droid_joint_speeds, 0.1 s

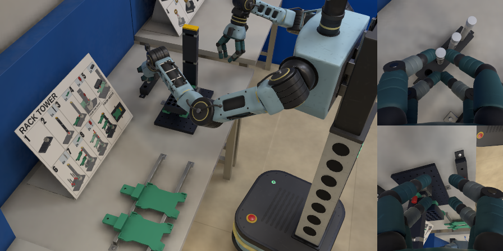R joints 44 36 -39 118 -107 101 66, 422 -88 155, 3 37 -93, -100 8 0, 22, tips 19 -19 131, 19 19 131, -19 20 131, -19 -20 131. L joints 51 17 -40 67 46 -64 81, 681 97 80, 50 -36 -79, -58 -81 0, 8, tips 18 13 130, 19 -12 131, -19 -5 130, -19 6 130. Torso joints 620. Base. Camera -171 1162 1117, 38 -61 -70, -85 -53 0

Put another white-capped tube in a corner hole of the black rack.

[0.00, 0.00, 0.00, 0.00, 0.00, 0.00, 0.00, 0.80, 0.000, 0.000, 0.000, 0.000, 0.000, 0.000, 0.000, 0.000, 0.000, 0.000, 0.000, 0.000, -0.16, 0.35, 0.15, 0.73, 0.15, -0.33, 0.12, 1.00, 0.000, 0.000, 0.000, 0.000, 0.000, 0.000, 0.000, 0.000, 0.000, 0.000, 0.000, 0.000, 0.000, 0.000, 0.000, 0.00]
